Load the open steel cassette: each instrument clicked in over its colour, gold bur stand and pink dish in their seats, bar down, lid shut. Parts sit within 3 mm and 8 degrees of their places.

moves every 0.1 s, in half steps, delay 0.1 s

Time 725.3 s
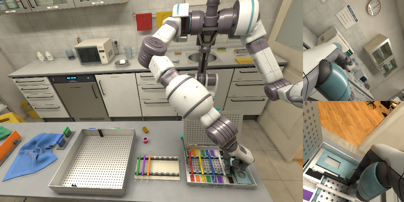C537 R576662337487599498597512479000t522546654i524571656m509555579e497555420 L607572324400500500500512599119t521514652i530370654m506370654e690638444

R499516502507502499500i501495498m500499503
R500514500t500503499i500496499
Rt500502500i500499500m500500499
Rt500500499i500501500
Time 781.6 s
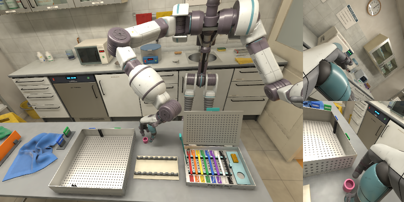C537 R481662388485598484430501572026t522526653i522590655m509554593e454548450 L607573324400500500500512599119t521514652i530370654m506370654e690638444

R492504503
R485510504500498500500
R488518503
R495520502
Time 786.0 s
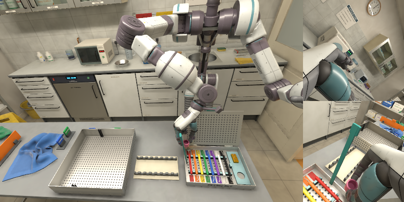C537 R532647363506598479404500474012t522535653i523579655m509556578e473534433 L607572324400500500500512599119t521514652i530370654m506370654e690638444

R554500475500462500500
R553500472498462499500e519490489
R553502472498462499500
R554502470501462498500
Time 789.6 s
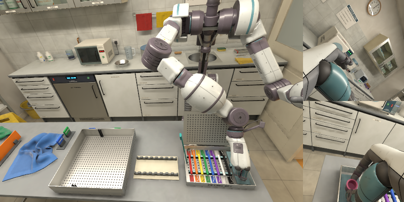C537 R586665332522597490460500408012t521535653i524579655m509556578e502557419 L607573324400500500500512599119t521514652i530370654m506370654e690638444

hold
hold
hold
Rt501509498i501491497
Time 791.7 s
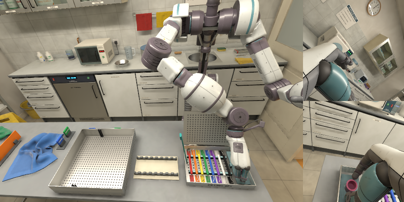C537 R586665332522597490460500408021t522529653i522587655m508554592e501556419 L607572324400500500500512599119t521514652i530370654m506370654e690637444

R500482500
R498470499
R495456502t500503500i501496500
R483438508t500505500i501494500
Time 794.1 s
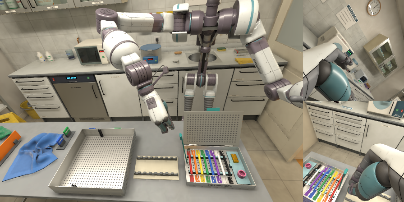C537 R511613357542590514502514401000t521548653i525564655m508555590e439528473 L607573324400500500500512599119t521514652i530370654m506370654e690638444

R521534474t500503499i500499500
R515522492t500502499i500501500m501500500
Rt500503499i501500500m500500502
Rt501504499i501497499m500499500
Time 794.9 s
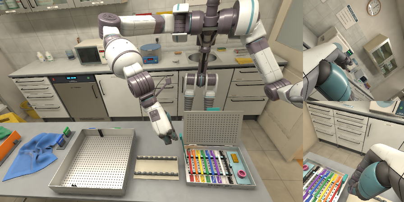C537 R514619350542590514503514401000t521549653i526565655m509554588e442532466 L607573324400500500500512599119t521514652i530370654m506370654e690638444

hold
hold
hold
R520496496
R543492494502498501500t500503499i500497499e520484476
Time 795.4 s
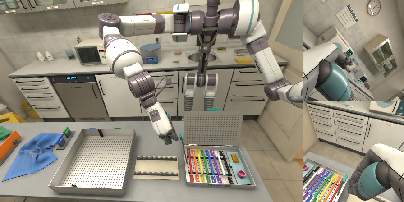C537 R514619350542590514503514401000t521549653i526565655m509554586e442532466 L607572324400500500500512599119t521514652i530370654m506370654e690638444

R570492491e530476463
R590494487500500500500e539474454
R604508489e546478444
R608510487e552478441
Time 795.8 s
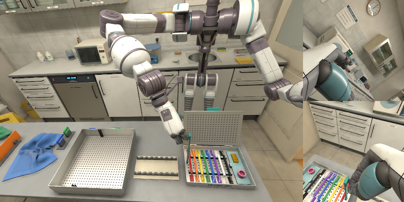C537 R527618348542590515503515401000t521549653i525565655m509554586e448528459 L607572324400500500500512599119t521514652i530370654m506370654e689637444

R605524488e558486439
R603534489e560494438
R599548491e562502439
R592562492501500498500e563514441
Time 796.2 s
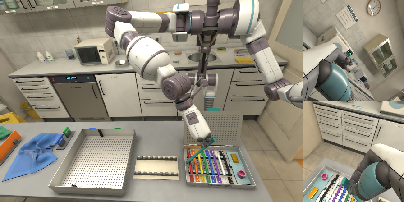C537 R547621346542590515503515401000t521549653i525565655m509554586e460524446 L607572324400500500500512599119t521514652i530370654m506370654e690637444

R584568491
R572576492
R563590497t501502499i501498499e536576462
R551590495e527586471
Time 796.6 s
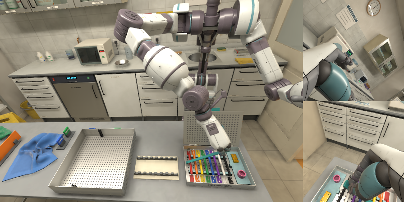C537 R567636344543589516504516401000t521549653i525565655m509554586e473530435 L607572324400500500500512599119t521514652i530370654m506370654e689637444

R536580495t500502499
R522562495
R513556500
R511552501
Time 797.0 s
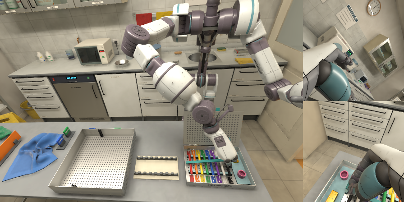C537 R576653343543589516503516401000t521549653i526566655m509554586e479544429 L607572324400500500500512599119t521514652i530370654m506370654e690637444

R507542499
R503536499
R502536505
R502534505
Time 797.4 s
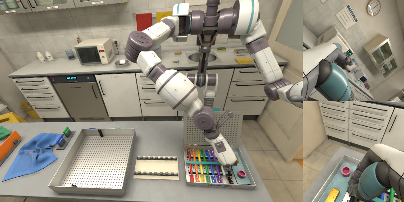C537 R577660342543589515503515401000t521548653i526563654m509554586e481550428 L607572324400500500500512599119t521514652i530370654m506370654e689637444

R501532507
Ri500502501
Rt501504498
Rt500503498
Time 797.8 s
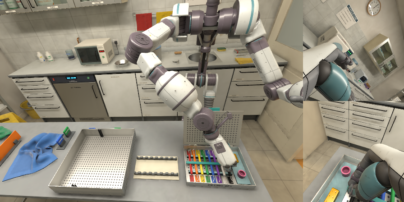C537 R577661342544589514503514401000t521546653i527561654m509554586e481552428 L607573325400500500500512599119t521514652i530370654m506370654e689637444

R503528508i499504501
R501510507e502494496
R501486507e498478499
R499458513501500503500i500503501e485464508
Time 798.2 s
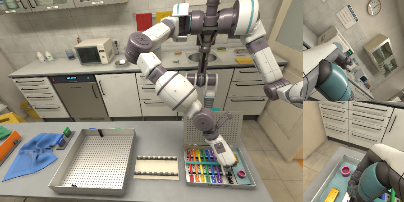C537 R577661342544589514503514401000t521546652i527562654m509554586e481551428 L607573324400500500500512599119t521514652i530370654m506370654e690638444

R495428520497500501500e473450520
R488410539496502500500t501507498i501495498e455446534
R486412558494504499500t500494501i499503501m500500507e441456545
R483416565491504500500t500497501
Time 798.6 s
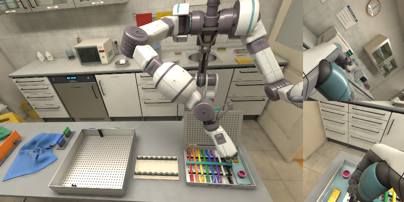C537 R576649346543590512502513401000t521548652i527565655m509554586e475543432 L607572324400500500500512599119t521514652i530370654m506370654e690637444

R482418567491504500500i499503501
R485418566491504500500
R486418567491506500500t501501501i500499500
R486416567489506499500t501502501i500499500e450470554
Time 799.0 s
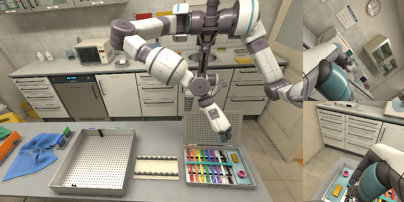C537 R573633358543590505499506400000t520545653i526568656m509554593e461537444 L607572324400500500500512599119t521514652i530370654m506370654e690637444

R487414565489504499500t501503500i500498499
R487420569491504500500t500504500
R487428574491504500500t500501499i500498499
R488454587491504500500t501506498i501493498m500500498e458494556
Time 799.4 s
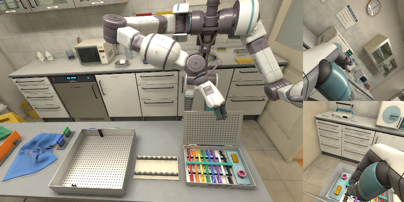C537 R570612373543590494494496400000t521548653i526566655m509554593e450532455 L607572324400500500500512599119t521514652i530370654m506370654e690637444

R489484594491504500500t502511496i502487496m500499496e463510551
R489512590493504501500t501510497
R490528573496502500500t500502499i500498499m500500496
R491540542497502501500t500501500i499499500m500500496
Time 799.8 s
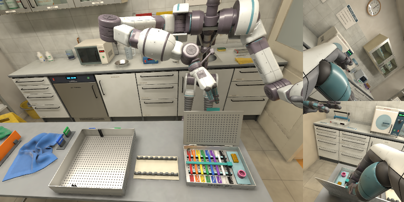C537 R567607392542589485490488401000t521549653i526563655m509554589e442533466 L607572324400500500500512599119t521514652i530370654m506370654e690637444

R492546512m500500496
R494548490500500500500t500501499i500499499m500500497
R497548483t501502499i501498499m500501499e503526493
R499532488t501504499i501498499e503516493
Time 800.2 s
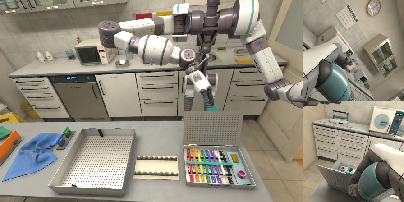C537 R565615396542589484489487401000t521547653i525564655m509554585e440542469 L607572324400500500500512599119t521514652i530370654m506370654e690637444

Re502506496
Ri500501500
Rt500505499i500502501m500500501
Rt500504499
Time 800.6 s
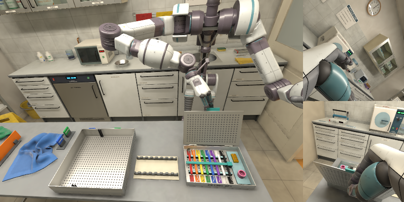C537 R565619395542589484490487401000t521546653i526561654m509555585e441544468 L607572324400500500500512599119t521514652i530370654m506370654e690638444

R500502500m500500502
hold
Rt501504499
R500498496m500500499
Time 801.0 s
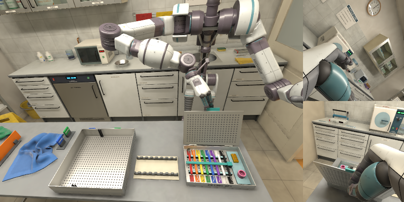C537 R565619395542589484490487401000t521547653i526564655m509555587e441544468 L607572324400500500500512599119t521514652i530370654m506370654e690637444

R497492479498500499500
R494484455499500497500
R493480430e513472482
R492478410504500497500e523462471
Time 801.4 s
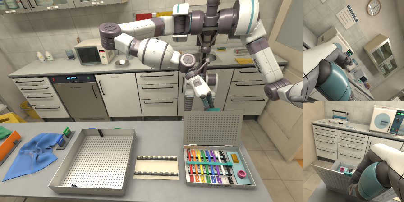C537 R565618390543589483489487401000t521548653i526564655m509555586e441543467 L607572324400500500500512599119t521514652i530370654m506370654e690638444

R489484396508500497500t500503499e529460463
R487494390510500498500e534466456
R487504390508504497500e539476450
R489514391508506497500
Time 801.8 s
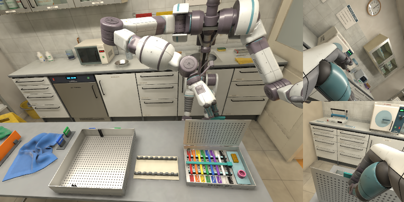C537 R563615373544589487490491401000t521548653i526564655m509555586e447535459 L607572324400500500500512599119t521514652i530370654m506370654e690638444

R489528396508508497500
R489536397507508499500
R490552405507508499500e551516447
R492564410505508498500e553524448
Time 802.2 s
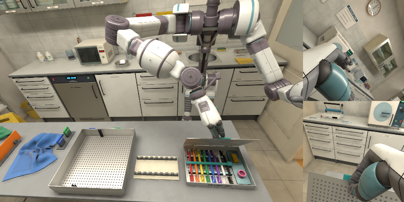C537 R561620347546588492485499401000t521548653i526564655m509555586e457533448 L607572324400500500500512599119t521514652i530370654m506370654e690638444

R492574419505510498500
R492584428507510499500
R493590439504508500500
R496586452500508500500
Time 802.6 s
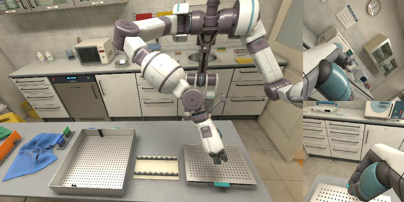C537 R559634330547588494480505402000t521548653i526564655m509555586e468539437 L607573324400500500500512599119t521514652i530370654m506370654e690637444

R497580468
R499568479497504501500e522552486
R497558488e518542491
R499552493e514538493
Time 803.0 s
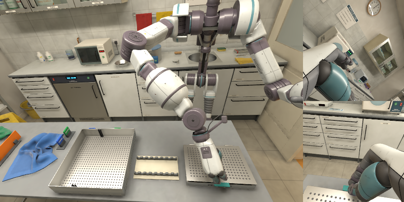C537 R558650321547588493476505403000t521548653i526564655m509555586e475551432 L607572324400500500500512599119t521514652i530370654m506370654e690637444

R502546496
R501540498
R501532503
R502532505t501506498i500497499
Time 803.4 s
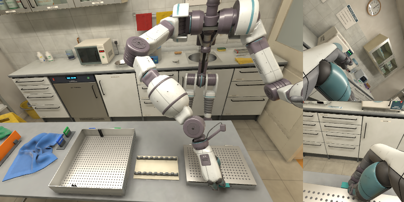C537 R558659320547588492476504403000t521547653i526563655m509555586e478557431 L607572324400500500500512599119t521514652i530370654m506370654e690637444

Rt501511496i501490496m500500499
Rt502514495i502487495m500500496
Rt501513496i501489495
Rt501514496i501488495m500500496
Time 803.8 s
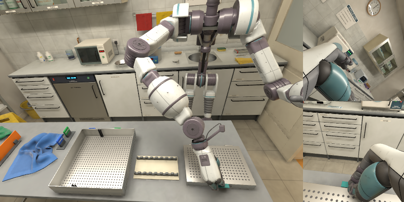C537 R558660321547588492475504403000t522549652i527562654m509555584e478558431 L607573325400500500500512599119t521514652i530370654m506370654e689637444

R503516499m500501497
R503496499i502489496
R498474504t501513497i501491497
R490450517t501500499i499506501m500499503
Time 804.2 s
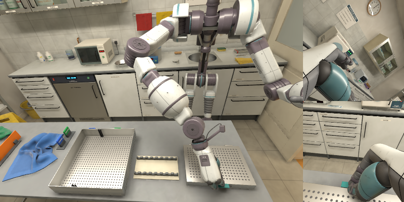C537 R558660321547588493476505403000t521548653i526562654m509556580e478558431 L607573324400500500500512599119t521514652i530370654m506370654e690638444

R480428533t501482501i496523502m500498509e456448528
R475428552t501475501i496532500m500500509e450444536
R472432560t501474501i497528499m500500508
R471434557t500485499m500500503
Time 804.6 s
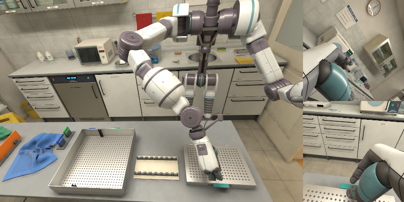C537 R555647327546588492475504403011t521535654i523580656m509554587e469549436 L607572324400500500500512599119t521514652i530370654m506370654e690638444

R474444552503500499500t500493499m500500503
R480460542m500500503
R487472527i500501500
R494488513m500500501
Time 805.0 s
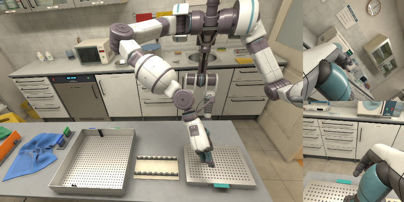C537 R550636336546588491475504403034t522520653i522595655m509554591e459541445 L607572324400500500500512599119t521514652i530370654m506370654e690637444

hold
hold
hold
hold
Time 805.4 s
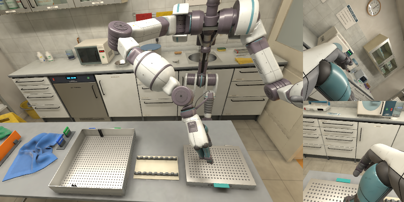C537 R549633339547588492475504403035t522519653i522596655m509554593e458540447 L607572324400500500500512599119t521514652i530370654m506370654e690637444

hold
hold
hold
hold
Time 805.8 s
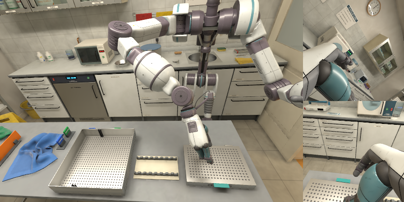C537 R549633339547588492475505403035t522519653i522596655m509554593e458540446 L607572324400500500500512599119t521514652i530370654m506370654e690637444

hold
hold
hold
hold
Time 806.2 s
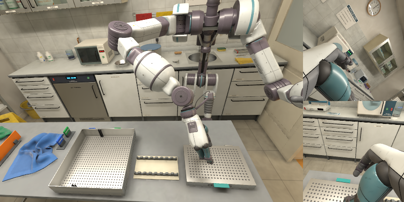C537 R549633339547588492475505403035t522519653i522596655m509554593e458540446 L607572324400500500500512599119t521514652i530370654m506370654e690637444

hold
hold
hold
hold
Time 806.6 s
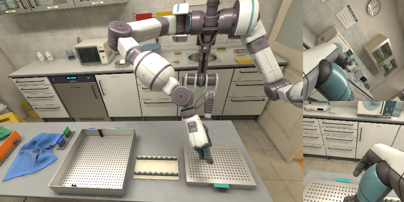C537 R549633339547588492475505403035t522519653i522596655m509554593e458540446 L607572324400500500500512599119t521514652i530370654m506370654e690637444

done
